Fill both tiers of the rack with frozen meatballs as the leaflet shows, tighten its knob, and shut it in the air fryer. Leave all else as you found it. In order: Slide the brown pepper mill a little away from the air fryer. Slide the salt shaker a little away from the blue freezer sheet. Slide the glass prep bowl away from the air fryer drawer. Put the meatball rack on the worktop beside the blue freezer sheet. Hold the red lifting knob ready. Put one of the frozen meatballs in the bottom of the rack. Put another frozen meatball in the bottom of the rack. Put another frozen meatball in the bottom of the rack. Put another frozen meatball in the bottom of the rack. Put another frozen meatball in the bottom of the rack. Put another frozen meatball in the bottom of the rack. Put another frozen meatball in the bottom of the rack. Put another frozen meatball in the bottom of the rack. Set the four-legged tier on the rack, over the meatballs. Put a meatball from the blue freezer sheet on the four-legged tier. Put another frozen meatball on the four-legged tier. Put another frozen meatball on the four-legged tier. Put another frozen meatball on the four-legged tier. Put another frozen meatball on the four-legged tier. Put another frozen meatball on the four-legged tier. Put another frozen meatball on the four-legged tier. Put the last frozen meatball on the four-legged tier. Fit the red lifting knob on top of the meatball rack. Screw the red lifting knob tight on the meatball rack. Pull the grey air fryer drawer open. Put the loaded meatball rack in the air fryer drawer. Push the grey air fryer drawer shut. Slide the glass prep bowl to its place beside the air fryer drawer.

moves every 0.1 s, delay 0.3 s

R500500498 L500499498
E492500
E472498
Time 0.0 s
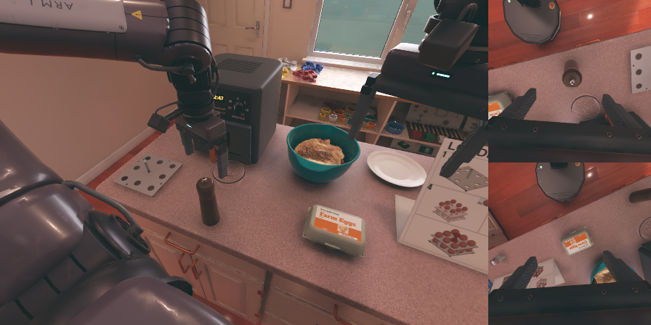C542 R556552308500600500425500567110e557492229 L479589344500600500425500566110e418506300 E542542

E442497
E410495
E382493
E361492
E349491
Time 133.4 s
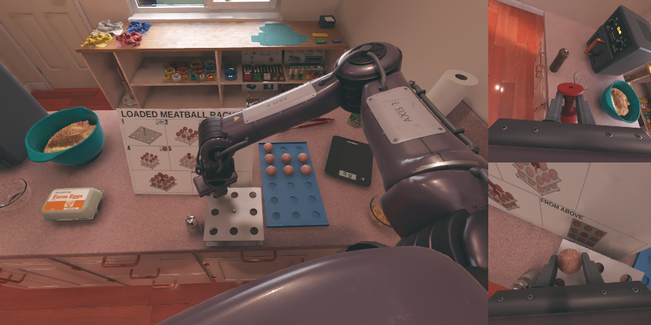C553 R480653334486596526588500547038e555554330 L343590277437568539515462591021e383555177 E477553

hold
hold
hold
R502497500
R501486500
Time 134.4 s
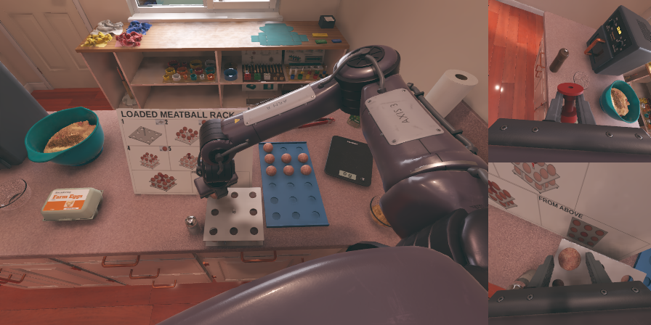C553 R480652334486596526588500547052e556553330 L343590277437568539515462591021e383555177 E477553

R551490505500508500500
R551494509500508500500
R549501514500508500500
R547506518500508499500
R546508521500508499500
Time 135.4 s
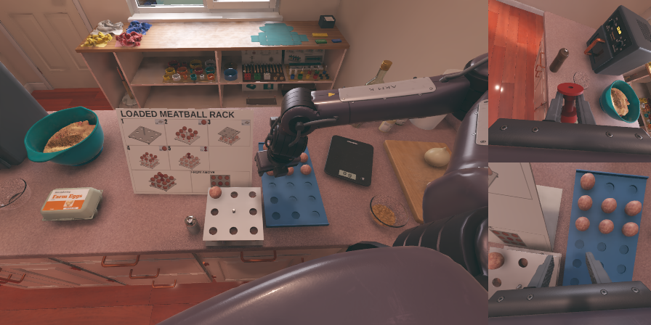C553 R525642346493596529598500522052e598549315 L342590277437568539515462591021e382555177 E477553

R524520527501506500500
R518515521500505500500
R510508511
hold
R501499498501500500500
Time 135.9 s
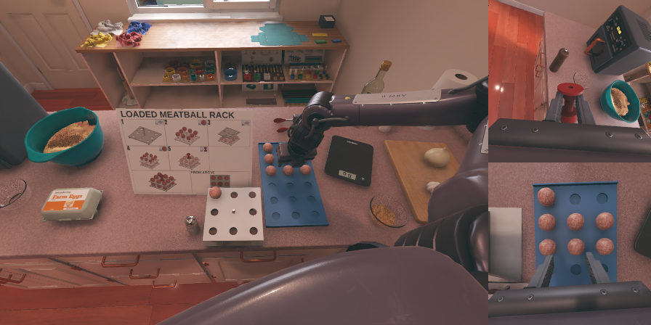C553 R542654363497596529600500509052e602552312 L342590277437568539515462591021e382555177 E477553

hold
R500499499
hold
hold
R500508499
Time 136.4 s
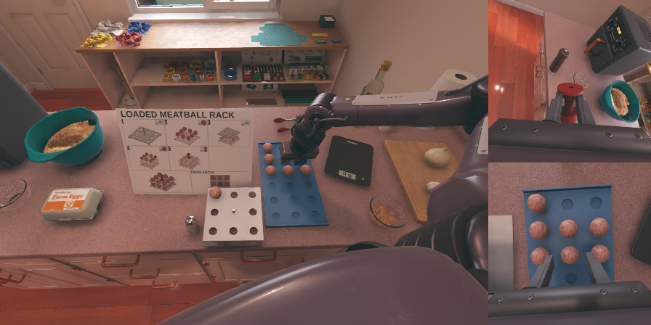C553 R544657366498595530600500507052e602553312 L342590277437567539515462591021e382555177 E477553

R500518499
R501523499
R501524500
R500523500
R500520500
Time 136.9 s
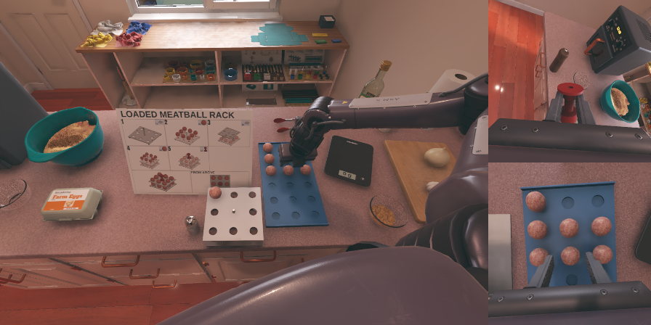C553 R544661366498596530600500507052e600554313 L342590277437567539515462591021e382555177 E477553

R501511499e494501505
hold
hold
R501499499500500500482
hold
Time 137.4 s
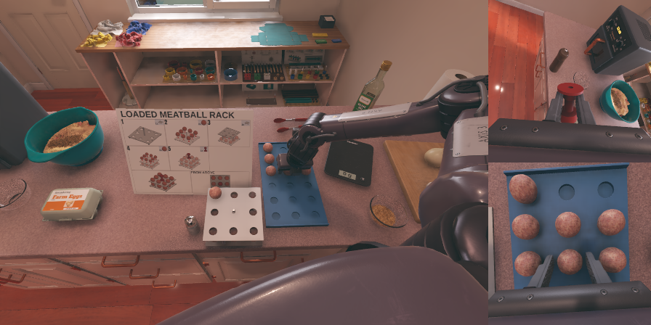C553 R544672366498596529600500507052e596558316 L342590277437568539515462591021e382555177 E477553

hold
hold
hold
hold
R501497499
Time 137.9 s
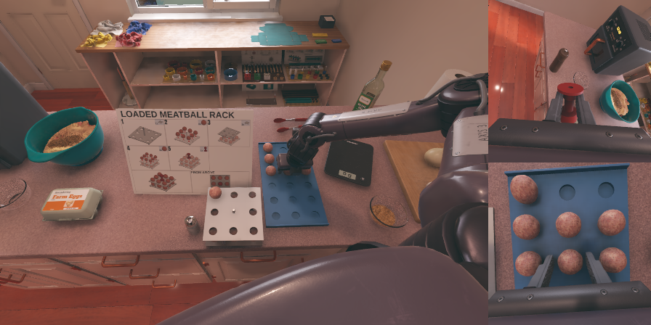C553 R544671366498595530600500507047e596557316 L342590277437567539515462591021e382555177 E477553

R501486499
R500473498
R496463492
R492459484
R487463474
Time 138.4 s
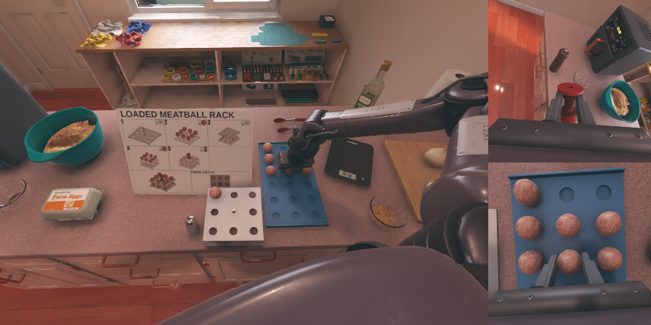C553 R544667366498595530600500507038e597556315 L342590277437568539515462591021e382555177 E477553

R482469466
R477473464500499500500
R473477464e487492512
R466483468499499500500e475491520
R461488471e464491526
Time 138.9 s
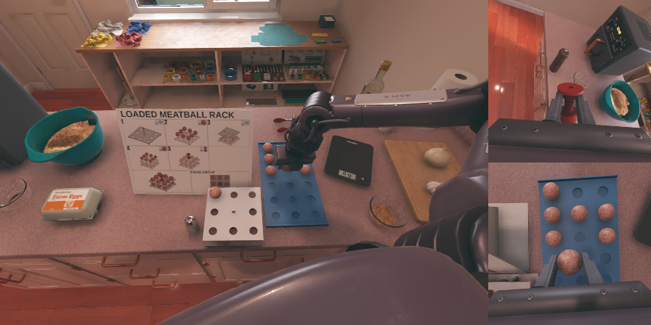C553 R537648353498595530600500507038e603551311 L342590277437567539515462591021e382555177 E477553

R457492475499499500500e455492528
R455497479500499500500
R453504486500499500500
R454510492500499500500
R461511495
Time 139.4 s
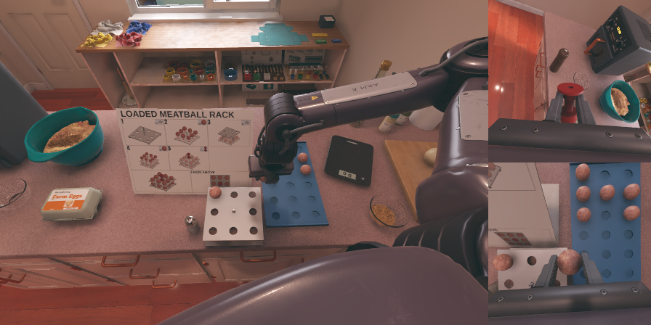C553 R516640338497596529600500509038e589546321 L342590277437568539515462591021e382555178 E477553

R471509497500499501500
R485504498
R497501499
hold
hold
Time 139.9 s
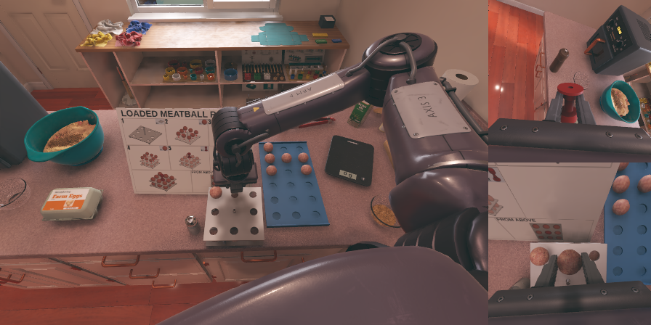C553 R495645334497596529599500511038e564549329 L343590277437568539515462591021e383555177 E477553

hold
hold
R501506500
R501514500
R501518500
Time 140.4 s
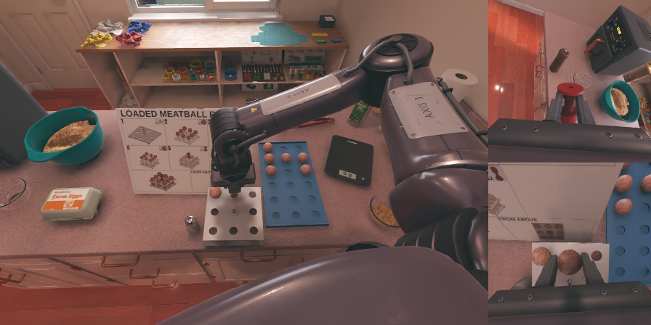C553 R495645335497596529599500511038e563549330 L342590277437567539515462591021e382555177 E477553

R501518500
R502518499e494506501
R502516500501500500514e493506501 Le500498502
R501509500
R501502499500500500500
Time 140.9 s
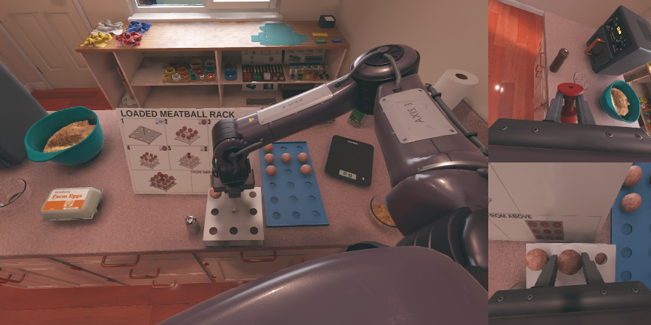C553 R494654335497596529599500511038e561553330 L343590277437568539515462591021e382555177 E477553

hold
R501497500
R501487500
R502474500
R509465502
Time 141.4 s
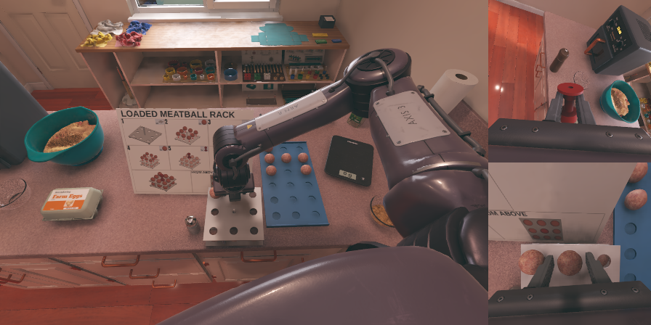C553 R495658335497595530599499511052e560555330 L343590277437568539515462591021e382555177 E477553

R518464507500501500500
R531476513500503500500
R541491518500504500500
R545502520500504500500e540498487
R545506521500503500500
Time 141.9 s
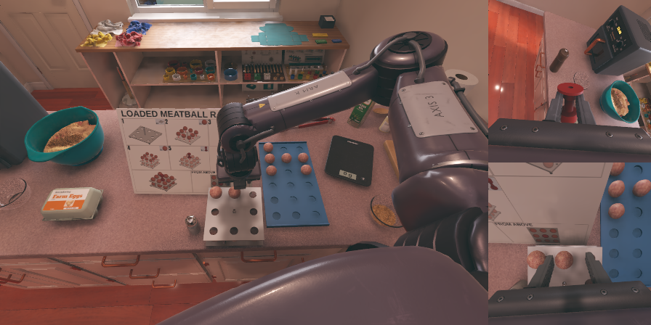C553 R500642338497595530600500510052e567548329 L343590277437568539515462591021e383555177 E477553

R545507520500503500500
R545508519500503500500
R544508519500504500500
R544508520500504500500
R545508520500503500500
